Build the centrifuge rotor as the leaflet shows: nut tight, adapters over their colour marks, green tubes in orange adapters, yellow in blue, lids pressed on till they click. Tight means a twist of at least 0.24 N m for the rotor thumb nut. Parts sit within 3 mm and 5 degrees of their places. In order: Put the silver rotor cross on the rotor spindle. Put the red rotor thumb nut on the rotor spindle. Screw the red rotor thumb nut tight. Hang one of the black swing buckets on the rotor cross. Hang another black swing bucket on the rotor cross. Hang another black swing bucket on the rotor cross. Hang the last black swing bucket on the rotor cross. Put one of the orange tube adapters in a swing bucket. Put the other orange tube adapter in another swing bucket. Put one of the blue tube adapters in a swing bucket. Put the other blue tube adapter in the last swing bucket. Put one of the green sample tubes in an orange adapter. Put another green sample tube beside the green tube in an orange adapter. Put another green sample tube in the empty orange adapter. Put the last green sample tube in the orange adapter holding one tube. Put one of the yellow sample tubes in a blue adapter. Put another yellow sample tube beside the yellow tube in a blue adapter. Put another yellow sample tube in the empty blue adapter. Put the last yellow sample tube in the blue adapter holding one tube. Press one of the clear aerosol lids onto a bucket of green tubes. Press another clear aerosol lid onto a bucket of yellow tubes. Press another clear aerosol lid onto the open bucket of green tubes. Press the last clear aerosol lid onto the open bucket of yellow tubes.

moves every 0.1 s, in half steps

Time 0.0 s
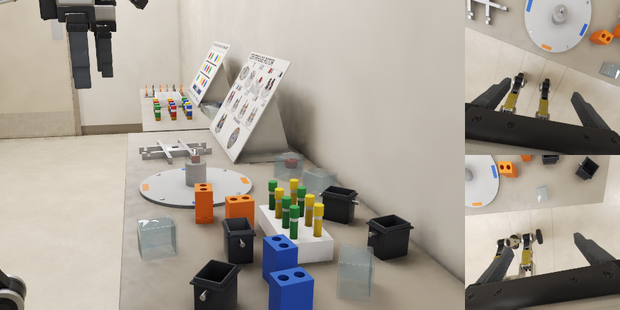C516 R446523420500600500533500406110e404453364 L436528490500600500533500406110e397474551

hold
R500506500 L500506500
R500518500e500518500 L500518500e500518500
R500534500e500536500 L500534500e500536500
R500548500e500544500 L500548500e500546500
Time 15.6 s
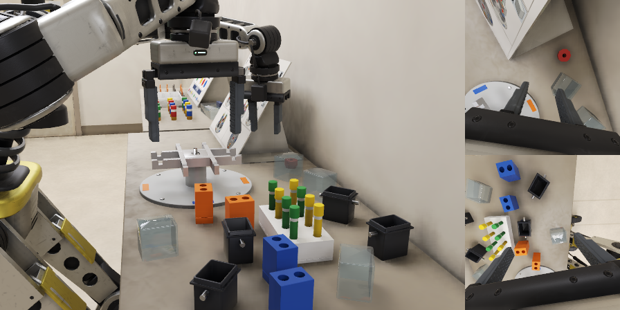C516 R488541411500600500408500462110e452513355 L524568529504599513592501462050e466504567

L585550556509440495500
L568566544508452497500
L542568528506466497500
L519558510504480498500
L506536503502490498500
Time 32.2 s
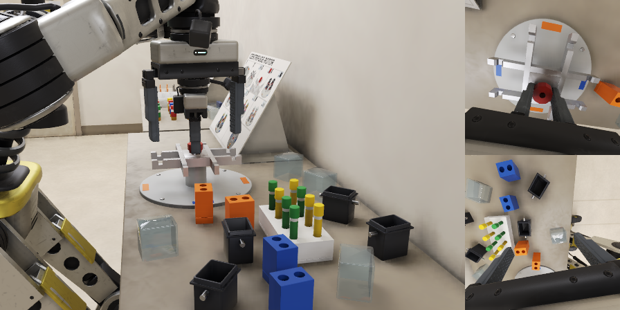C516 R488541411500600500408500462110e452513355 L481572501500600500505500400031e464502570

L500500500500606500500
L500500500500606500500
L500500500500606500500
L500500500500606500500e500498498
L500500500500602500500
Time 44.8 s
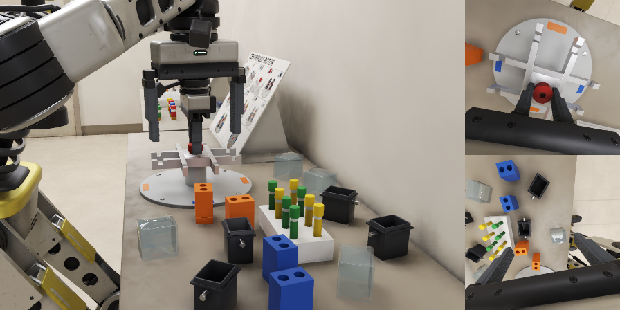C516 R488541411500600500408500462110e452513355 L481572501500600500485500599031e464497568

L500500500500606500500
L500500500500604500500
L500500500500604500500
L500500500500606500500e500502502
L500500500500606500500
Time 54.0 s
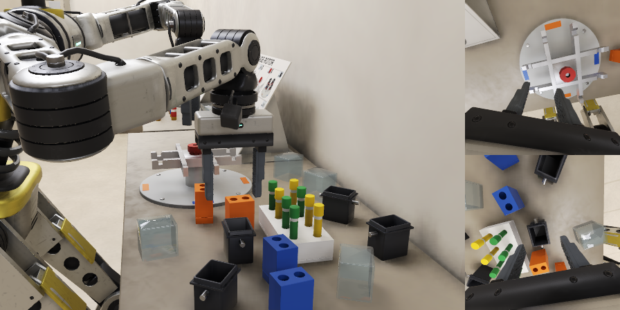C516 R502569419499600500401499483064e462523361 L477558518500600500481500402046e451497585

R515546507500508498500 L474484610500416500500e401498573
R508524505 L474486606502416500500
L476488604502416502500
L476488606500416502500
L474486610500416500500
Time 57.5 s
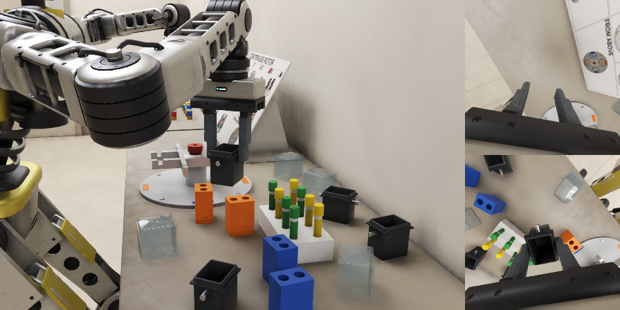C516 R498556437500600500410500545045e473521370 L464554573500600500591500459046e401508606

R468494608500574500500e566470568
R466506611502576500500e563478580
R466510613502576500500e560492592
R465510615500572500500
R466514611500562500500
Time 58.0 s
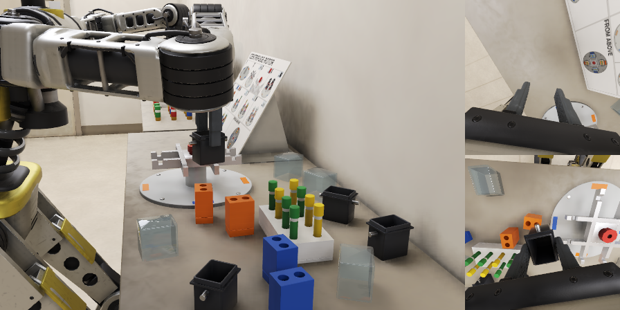C516 R489557467500600499458501591045e491517394 L464553573500600500591500459046e401508607

R469516602502552498500
R477520574502536500500
R486520547502520500500
R494512522502510500500
hold
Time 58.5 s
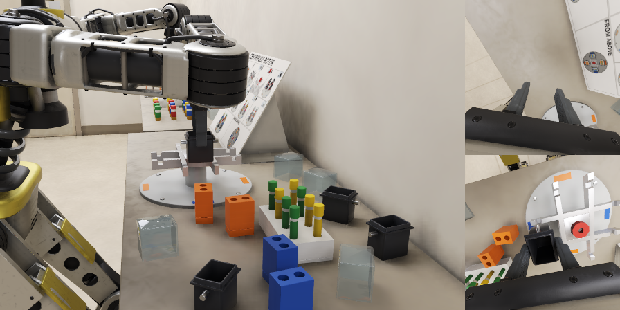C516 R484562482500600500481500598045e496519411 L464553573500600500591500459046e401508607

R500500500500500500500
hold
hold
R502504498
R502510498
R502518498500502500500
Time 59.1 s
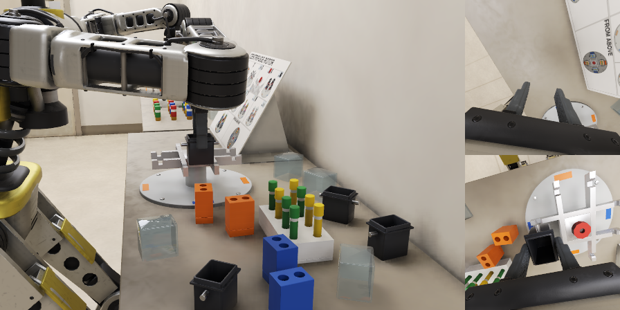C516 R485563481500600500481500598045e495520411 L464553573500600500591500459046e401508606

R500524500
R500532500
R500538500
R500538500
R500534500
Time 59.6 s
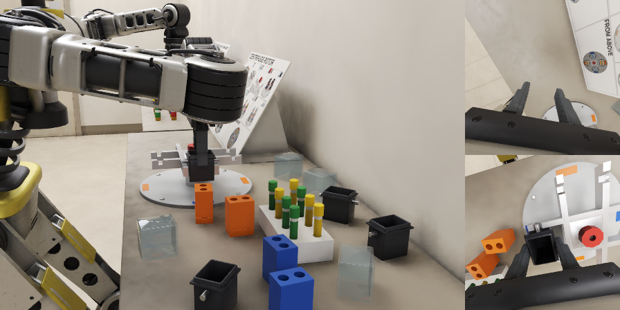C516 R485572481500600500481500598045e495524410 L464553573500600500591500459046e401508606

R500524500
R500512500
R500504500
hold
hold
R500502500500500500515
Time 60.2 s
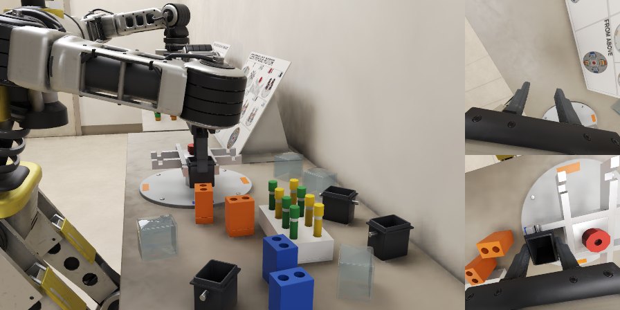C516 R485575481500600500481500598045e494526410 L464553573500600500591500459046e401508606

R500502500500500500511
R500500500
hold
R500486500
R500462500
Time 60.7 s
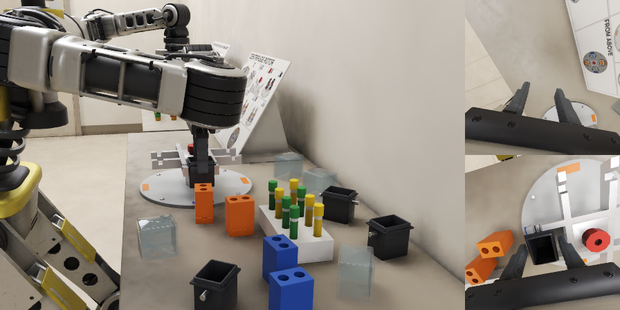C516 R485574481500600500481500598056e494526410 L464553573500600500591500459046e401508606

R501448492500498500500
R502452478500494500500
R507466450500488500500
R510480417500482500500
R512492393498474502503
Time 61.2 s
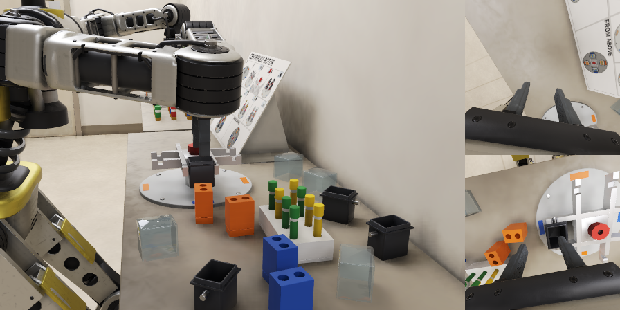C516 R486564471500600501473500596056e492520399 L464553573500600500591500459046e401508607

R513502381498468502500
R513508379500466500506
R513510377500462500500
R513508377498460500500
R513510377498458500500
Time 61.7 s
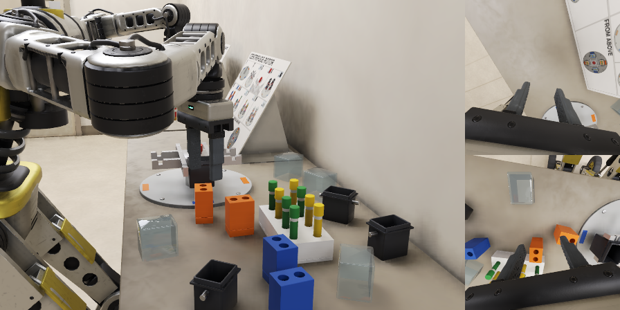C516 R490565438500600500443500582062e472519368 L464553573500600500591500459046e401508607

R513510377500458500500
R513510377500460500500
R513510377498460500504
R513510377498462500500
R513514381498466500500
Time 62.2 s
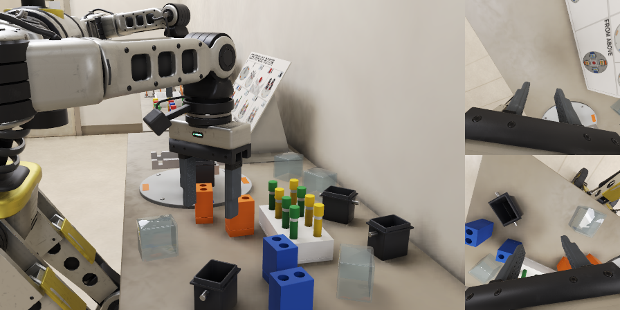C516 R493568404500600500417500556066e444513352 L464553573500600500591500459046e401508607

R512522389500472500497
R510530411500478500500
R505534442498486500500
R503526472498492500500
R501512492
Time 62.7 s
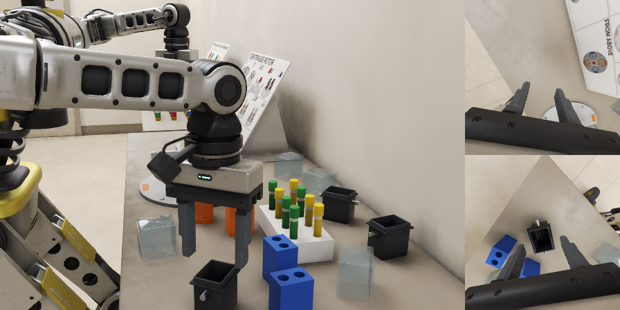C516 R495575384500600500409500540063e433510349 L464553573500600500591500459046e401508607

hold
hold
hold
hold
R502516500
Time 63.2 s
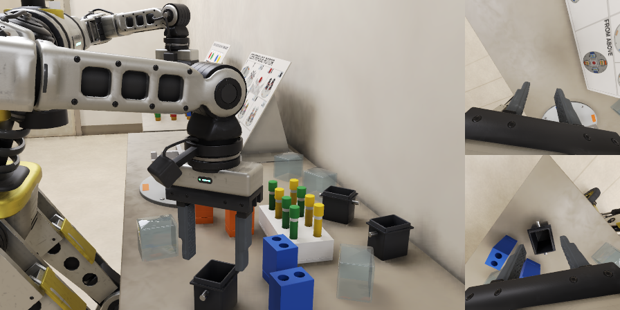C516 R496576384500600500408500540063e433510349 L464553573500600500591500459046e401508606

R502532500
R500536500500502500500
R500530500
R500520500
R500510500500500500460
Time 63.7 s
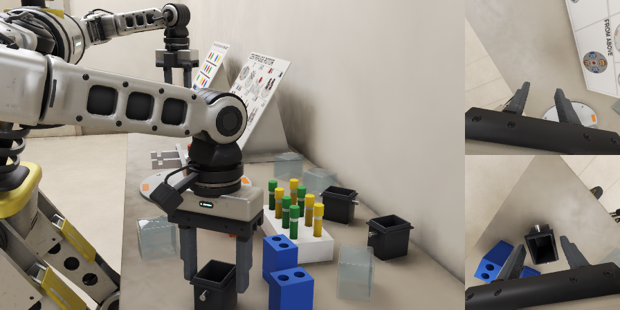C516 R496584384500600500409500541063e435511350 L464553573500600500591500459046e401508606

R500504500500500500460
R500500500500500500460
R500500500500500500490
R500496500500500500490
R500472502500498500490
R500442504500496500500
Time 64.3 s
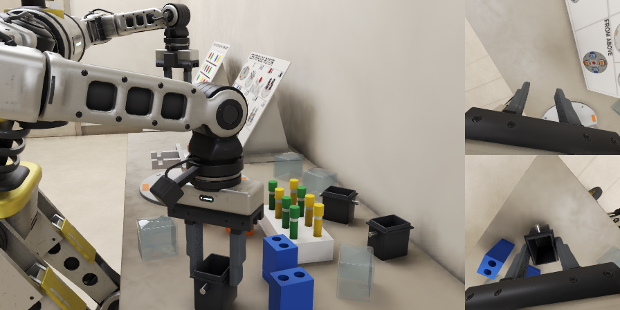C516 R496580384500600500408500540045e435510350 L464553573500600500591500459046e401508606

R499412514500494500500
R499396528500490500500
R497402550500488500500
R498420570500488500500
R497448594500486500500
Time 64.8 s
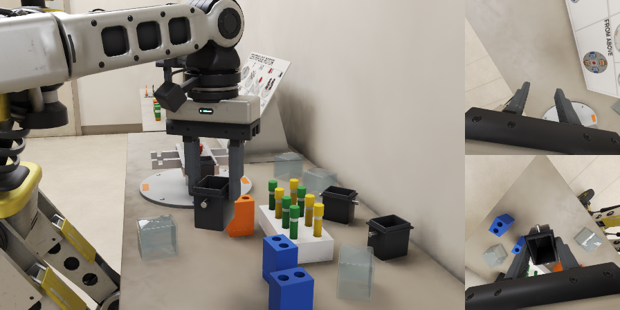C516 R495556397501600500405501531045e439511350 L464553573500600500591500459046e401508606

R494472612500484502500e586512526 Le500500498
R489488620500482502500e597508535
R487496621502482500500
R483502623502482500500
R479502623502482500500
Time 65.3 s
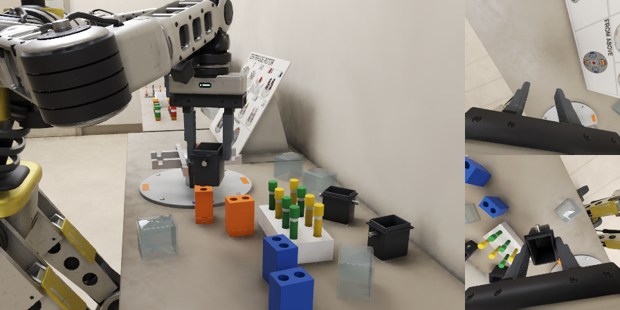C516 R492554426500600500401500516045e465514362 L464553573500600500591500459046e401508607

R471502622500480500500
R465502619500480500500e590504591
R461502617502482500500e581496604 Le498492498
R457502617502482500500e570484609
R451502614502482500500e560474616
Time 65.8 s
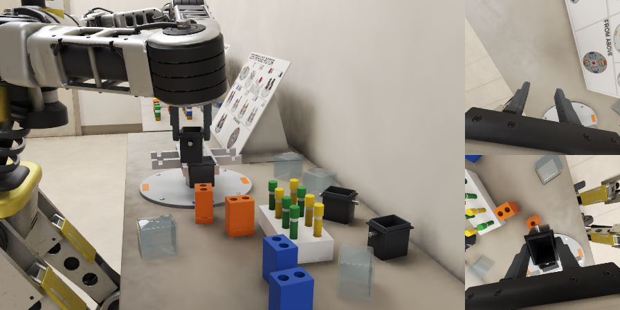C516 R481555462500600499400500497045e488514389 L464553573500600500591500459046e400507606

R446502612502482500500e547480619
R442504609502484500500e534488630
R442506607502486500500
R443512601500488500500
R446518591502490500500
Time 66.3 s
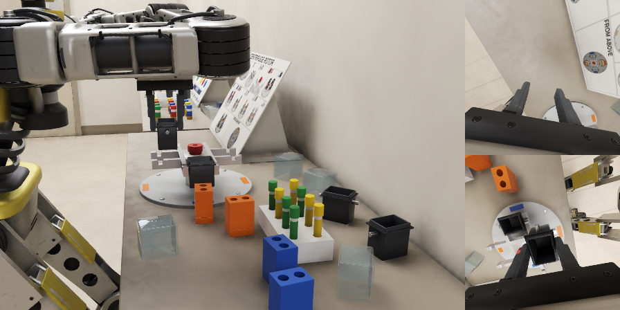C516 R465557490500600499401500484045e497511423 L464553573500600500591500459046e401507606

R460526563502494500500 L500500500
R479528534502496500500
R493520513
hold
hold
hold
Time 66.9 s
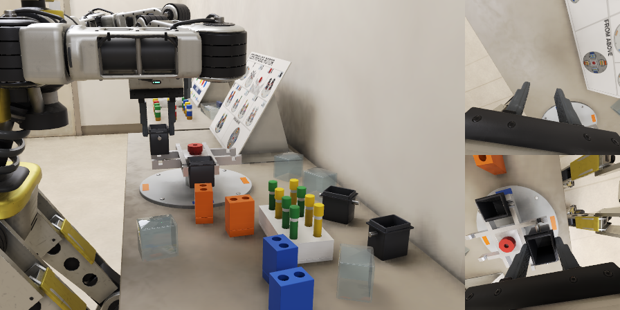C516 R461562497500600500402500481045e496513434 L464553573500600500591500459046e401507606

R500504498
R500510498
R500518498
R500524500
R500532500
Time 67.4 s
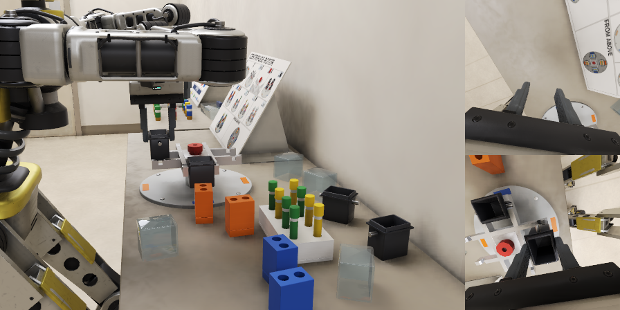C516 R461565497500600500402500481045e496515434 L464553573500600500591500459046e401507606

R500540500
R500540500
R500534500
R500522500
R500514500
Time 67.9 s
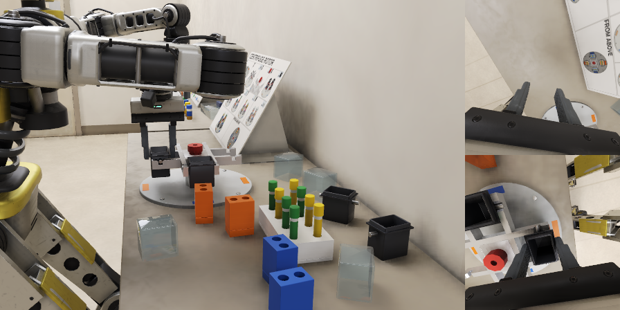C516 R461575497500600500402500481045e496520434 L464553573500600500591500459046e401507606

hold
hold
R500502500500500500515
R500502500500500500511
hold
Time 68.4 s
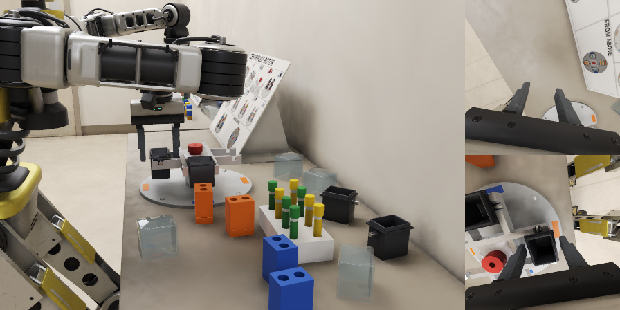C516 R461576497500600500402500481060e496521434 L464553573500600500591500459046e401507606

hold
R500496500
R500472500
R502446498
R513438493500496500500
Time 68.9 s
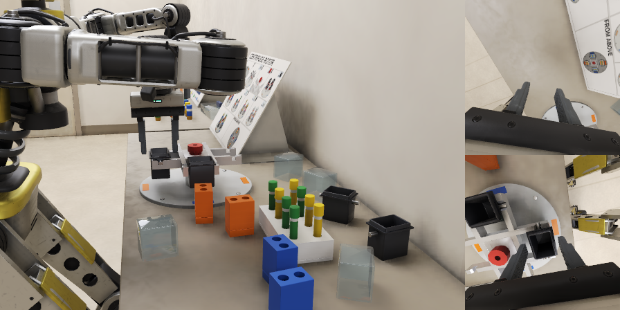C516 R461570497500600500402500481056e496518433 L464553573500600500591500459046e401507606

R531446487500490500504
R563462474500484502500
R590478460500480502500
R607496451498474500500
R613506450498468498500
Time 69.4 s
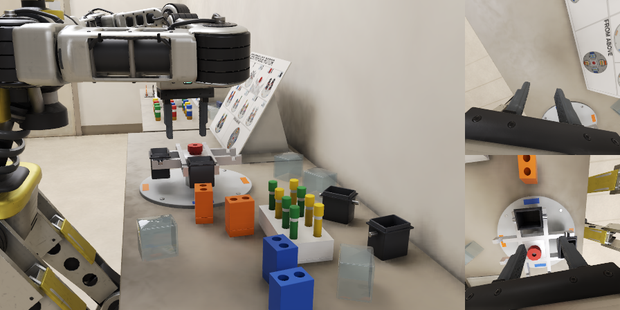C516 R477561490499600500405500468060e497513419 L464553573500600500591500459046e401507606

R613512448500466500500
R613514448500464500503
R615516450500462498500
R615514450500462498500
R615514448500462500500
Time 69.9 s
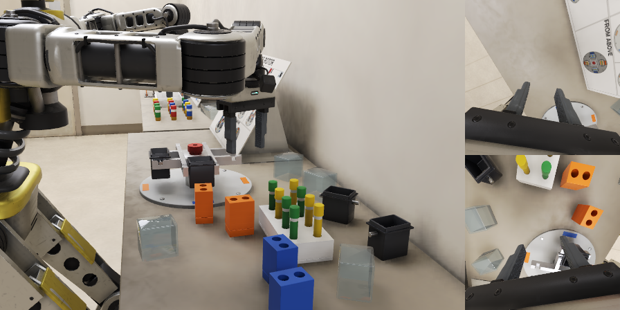C516 R511565475500600500423500436063e494515405 L464553573500600500591500459046e400507606

R613514448500462500500
R613516450500464498500
R613518452500468498500
R609524454498472498500
R598530459498476498500
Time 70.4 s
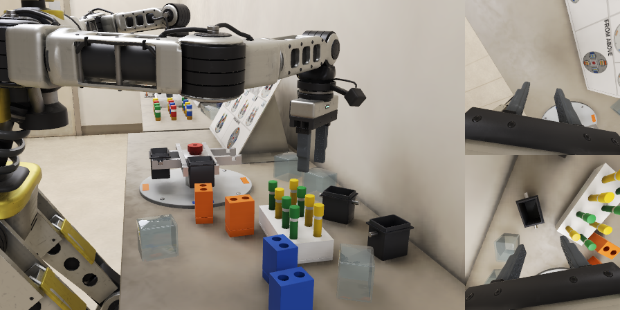C516 R542569461499600500446500416063e495516406 L464553573500600500591500459046e400507606

R569534472500482498500
R537534485500490498500
R516522495
hold
hold
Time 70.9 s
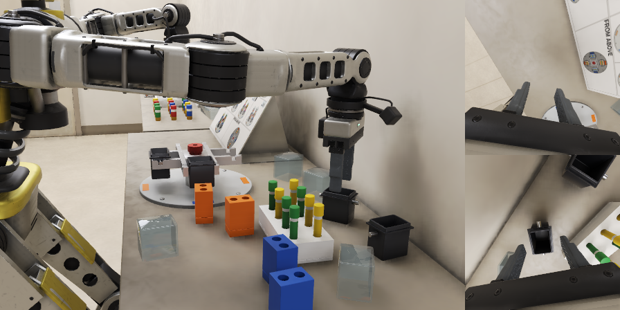C516 R552576456500600500453500412063e496519412 L464553573500600500591500459046e401507606

hold
R500508502500510500500
R502516504500520500500
R502520504500516500500
R500520502
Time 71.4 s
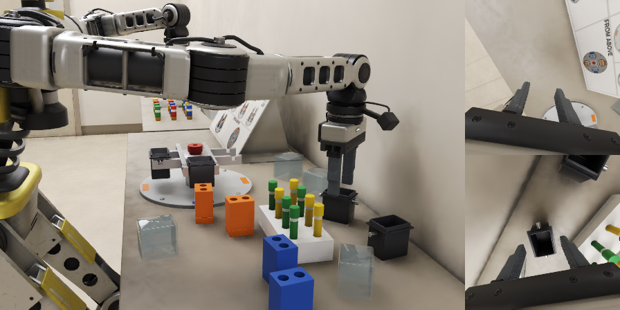C516 R552579457500600500445500416063e496520412 L464553573500600500591500459046e401507606

R498524500
R500526500
R500520500
R500510500500500500460
R500502500500500500460
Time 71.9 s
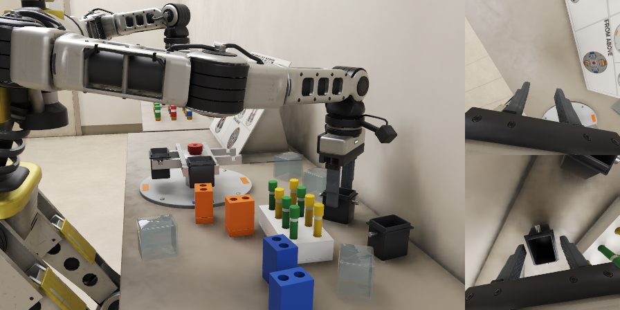C516 R552584457500600500445500417049e495523413 L464553573500600500591500459046e401507606

R500500500500500500460
R500500500500500500490
R500496500500500500490
R500472502500502500490
R496440504500508500500
R483414514500516500500
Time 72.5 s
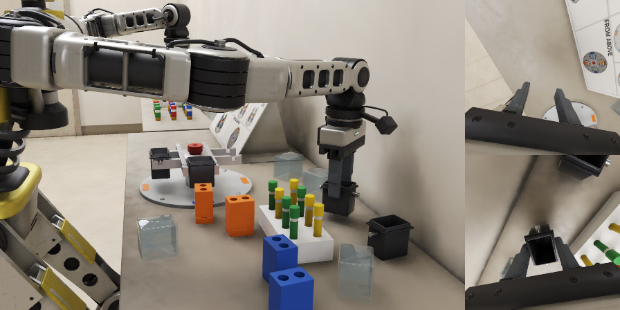C516 R552578457500600500443500418045e496520412 L464553573500600500591500459046e401507606

R467404531500522500500
R447414551500528500500
R430436566500534500500
R417458577500536502500
R410472582500538502500
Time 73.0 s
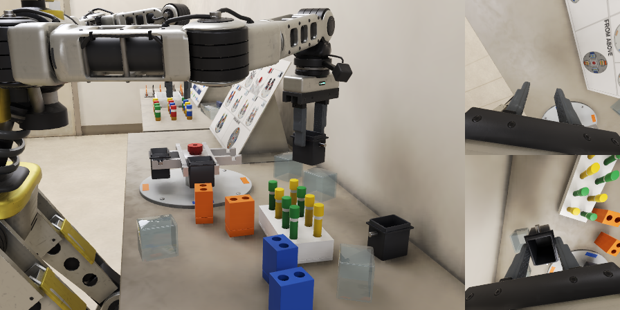C516 R539559469501600500425500434045e496512412 L464553573500600500591500459046e401507606

R406482586500540500500
R406484586500540500500
R408488586502538500500
R410492584502536500500e501488558
R417506577500530502500
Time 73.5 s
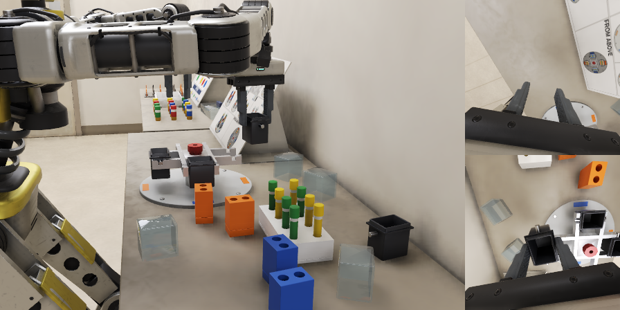C516 R511554495501600500405500468045e497509425 L464553573500600500591500459046e401507606

R430522564500524502500
R456536540502516500500
R480536520502510500500
R493522507
R498508502
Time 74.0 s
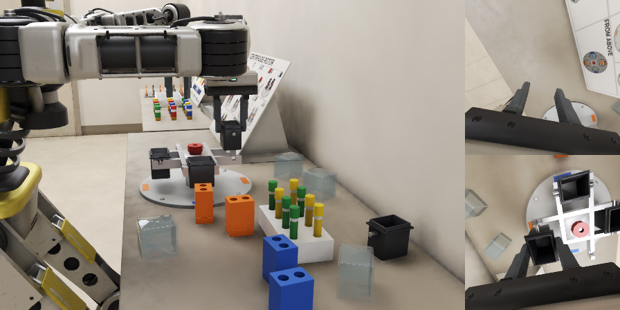C516 R500562505500600500402500481045e496513433 L464553573500600500591500459046e401507606

hold
hold
R500504498
R500510500
R500518500
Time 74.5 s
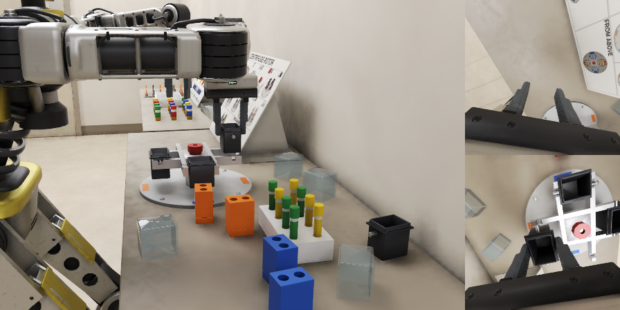C516 R500563505500600500402500481045e496513433 L464553573500600500591500459046e400507606

R500524500
R500532500
R500538500
R500540500
R500534500
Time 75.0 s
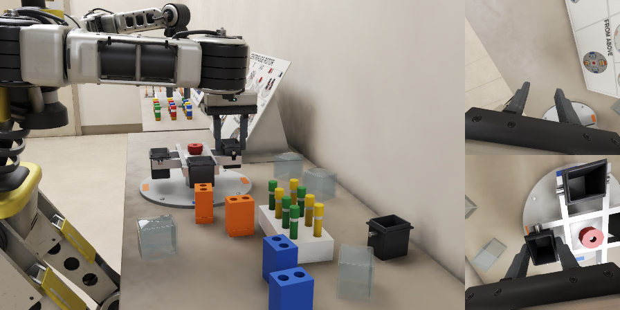C516 R500573505500600500402500481045e496518433 L464553573500600500591500459046e400507606

R500522500
R500512500
R500506500
hold
hold
R500502500498500500515
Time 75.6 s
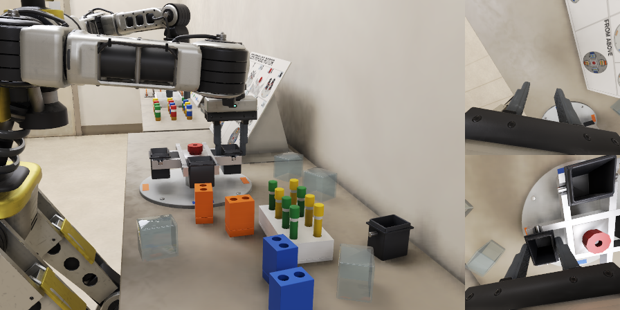C516 R500575505500600500402500481045e496520433 L464553573500600500591500459046e400507606

R500502500498500500511
R500500500500500500500
hold
R500484500
R500458500
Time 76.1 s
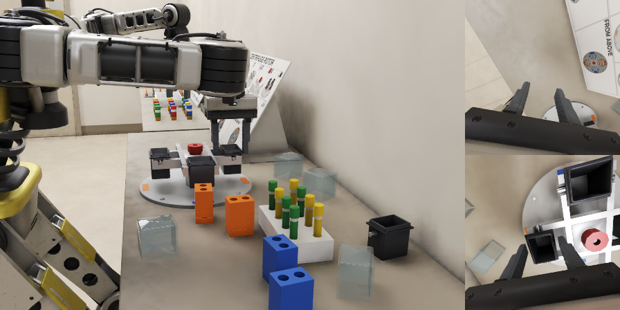C516 R500573505500600500402500481056e496519433 L464553573500600500591500459046e400507606

R505440492502504500500
R516438479504510500500
R534452457508520501504
R555472431510528501500
R570492410514536501500
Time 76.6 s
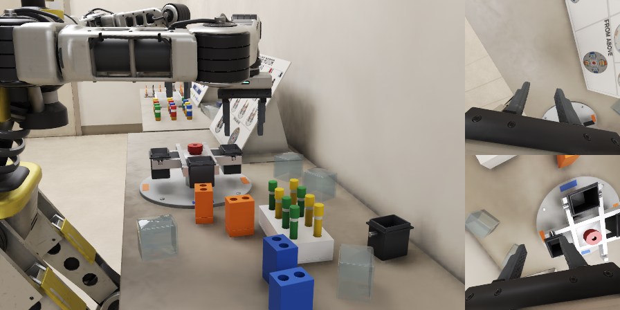C516 R509561493500600507400500498060e497513422 L464553573500600500591500459046e400507606

R577504403516544499500
R579512401518550498500
R579514403518554496500
R581514401519556494503
R583514399519556490500
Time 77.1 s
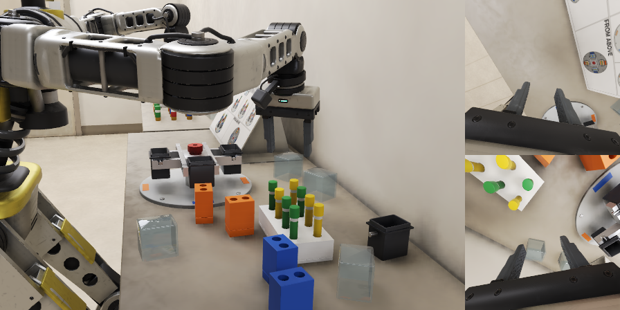C516 R531564466511597522411500546063e491518394 L464553573500600500591500459046e400507606

R583514399519556488500
R584512397517556488500
R584512397513554485500
R584514395511550485500
R582518397509544485500
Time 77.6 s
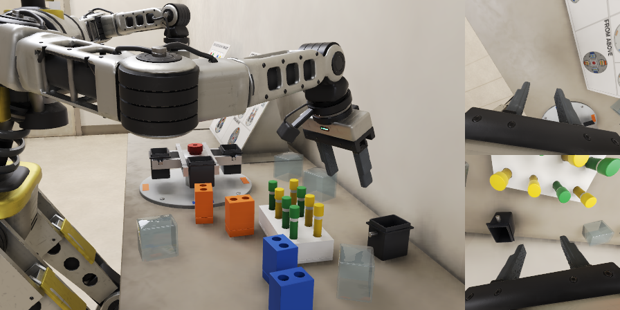C516 R554568438535591524444500583063e481521378 L464553573500600500591500459046e400507606

R577524403507538487500
R561532421505530490500
R539536449503518492500
R518530476500510496500
R507514493
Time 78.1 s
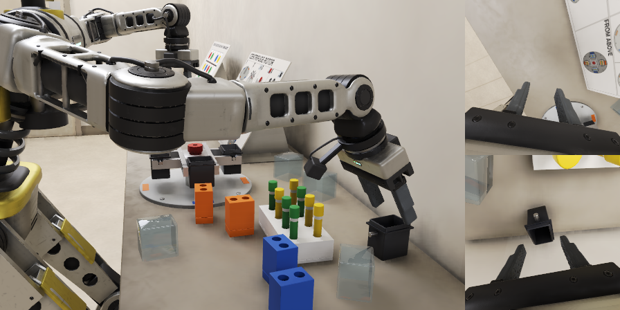C516 R566575422545587519462500592063e479525376 L464553573500600500591500459046e400507606

hold
hold
hold
hold
R500516502
R500532504e498506502
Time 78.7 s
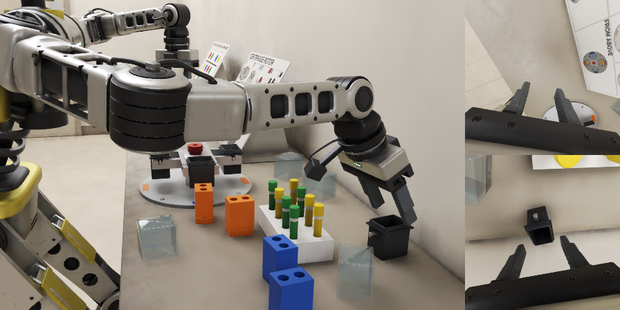C516 R566576423546587519462500592063e479525376 L464553573500600500591500459046e401507606

R500536502e498506502
R500528500500500498500
R500520498
R500510498500500500460
R500502500500500500460
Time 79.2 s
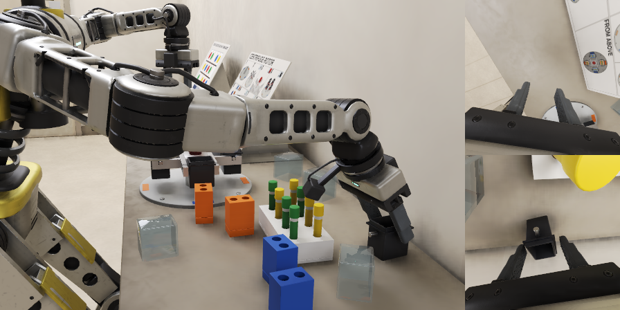C516 R566583423546587519462500592046e479527377 L464553573500600500591500459046e400507606

R500500502500500500460
R500500500500500500490
R500496500500500500490
R500472502500500500490
R498442504
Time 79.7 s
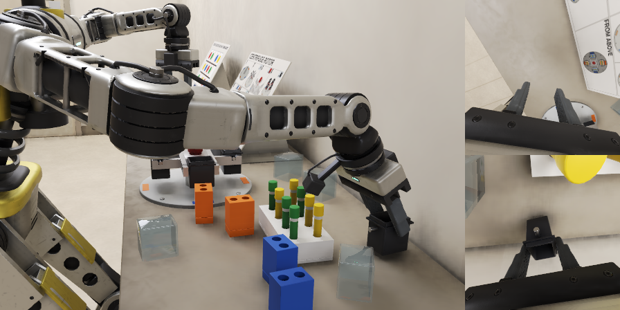C516 R566579423546587519462500592045e479526377 L464553573500600500591500459046e400507606

R485416515500502500500
R471406532
R455416554500502500500
R439436571500504500500
R426460582500506500500
